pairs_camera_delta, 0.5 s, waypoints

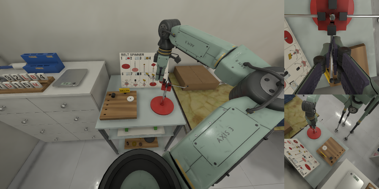R 104 -101 571, -4 69 72, -26 69 -68, 4. Base. Head -3 45. Camera 586, 0 -70 -71

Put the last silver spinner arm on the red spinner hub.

position x=+0 y=+7 z=+7 rotation rx=-0.5 ry=+0.0 rz=+0.0 grip=-4 | base forward=+0 left=+0 turn_left=+0.0 | head pan=+0.1 tilt=+0.0
